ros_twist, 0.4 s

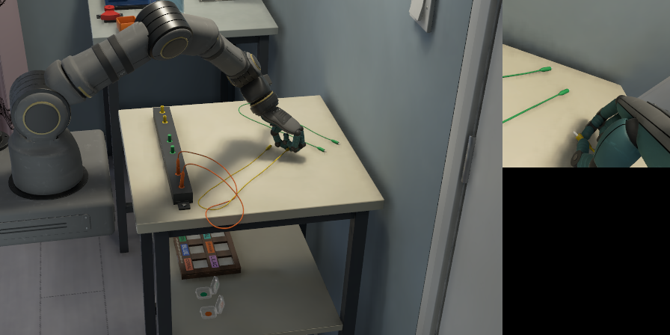R 581 159 9, 7 7 -99, 72 -70 0, 0, tips 15 31 90, 16 45 91, 6 37 53. Base. Camera 131 -1402 965, 19 83 -52, 98 -21 3

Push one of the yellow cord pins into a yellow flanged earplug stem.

twist: {linear: {x: -0.080, y: 0.042, z: 0.098}, angular: {x: -0.60, y: -0.07, z: 0.41}}
gripper: {position: 0.001}
thumb: {thumb_x: 0.000, thumb_y: 0.000, thumb_z: 0.000}
index: {index_x: 0.000, index_y: 0.000, index_z: 0.000}
middle: {middle_x: 0.000, middle_y: 0.000, middle_z: 0.000}
cmd_vel: {linear: {x: 0.000, y: 0.000}, angular: {z: 0.000}}
